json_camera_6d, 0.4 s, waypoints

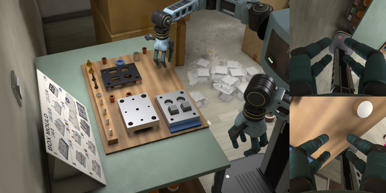R 90 -165 1547, 8 75 66, 49 -61 63, 30, tips 19 -23 131, 19 23 131, -19 23 131, -19 -23 131. L 302 147 987, 4 73 68, -64 -50 58, 22, tips 19 19 131, 19 -19 131, -19 -19 131, -19 18 131. Base. Camera 1037, -4 -73 -68
{"right": {"position": [0.090, -0.165, 1.547], "rotation": [-0.870, -0.270, 0.412, 0.486, -0.608, 0.628], "gripper": 0.030, "thumb": [0.019, -0.023, 0.131], "index": [0.019, 0.023, 0.131], "middle": [-0.019, 0.023, 0.131], "ring": [-0.019, -0.023, 0.131]}, "left": {"position": [0.302, 0.147, 0.987], "rotation": [-0.764, 0.464, -0.448, -0.644, -0.503, 0.577], "gripper": 0.022, "thumb": [0.019, 0.019, 0.131], "index": [0.019, -0.019, 0.131], "middle": [-0.019, -0.019, 0.131], "ring": [-0.019, 0.018, 0.131]}, "base": [0.000, 0.000, 0.000]}

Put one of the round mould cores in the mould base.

{"right": {"position": [0.063, -0.199, 1.616], "rotation": [-0.740, -0.439, 0.509, 0.672, -0.520, 0.528], "gripper": 0.030, "thumb": [0.019, -0.023, 0.131], "index": [0.019, 0.023, 0.131], "middle": [-0.019, 0.024, 0.131], "ring": [-0.019, -0.023, 0.131]}, "left": {"position": [0.302, 0.147, 0.987], "rotation": [-0.764, 0.464, -0.448, -0.644, -0.503, 0.577], "gripper": 0.022, "thumb": [0.019, 0.019, 0.132], "index": [0.019, -0.019, 0.131], "middle": [-0.019, -0.019, 0.131], "ring": [-0.019, 0.019, 0.131]}, "base": [0.000, 0.000, 0.000]}
